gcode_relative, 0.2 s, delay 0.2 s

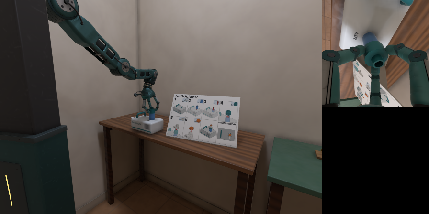R 569 -216 159, 24 -17 -96, 80 -53 30, 42, tips 0 -30 152, 26 15 152, -24 14 153. Base. Camera -475 -511 392, 96 21 -20, 22 -98 1

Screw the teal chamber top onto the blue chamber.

G91 G1 X-0.3 Y1.0 Z0.1 A-0.1 B0.0 C-18.6 S27.3
M100 (index) 0.2 -0.9 0.0
